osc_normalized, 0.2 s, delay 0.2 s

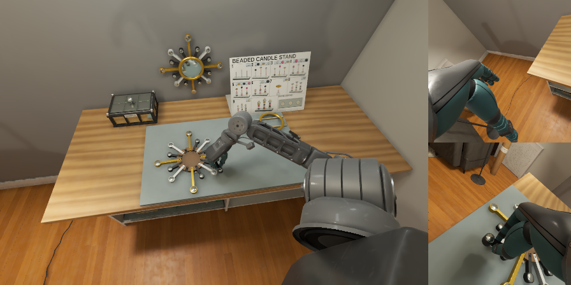R 317 -430 76, -8 -1 -100, 71 70 -7, 0, tips 15 36 124, 16 57 126, 7 44 65, -10 42 57. L 548 119 392, 0 0 -100, -100 0 0, 96, tips 15 12 123, 21 -106 124, 4 -106 125, -13 -107 122. Base. Head -68 54. Camera 188 -68 765, 22 -55 -81, -93 -38 0

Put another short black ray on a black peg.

[0.241, 0.129, -0.034, 0.002, 0.014, -0.331, 1.00, 0.000, 0.000, 0.000, 0.000, 0.000, 0.000, 0.000, 0.000, 0.000, 0.000, 0.000, 0.000, 0.000, 0.000, 0.000, 0.000, 0.000, 0.000, -1.00, 0.000, 0.000, 0.000, 0.000, 0.000, 0.000, 0.000, 0.000, 0.000, 0.000, 0.000, 0.000, 0.000, 0.000, 0.000, 0.000, 0.000]
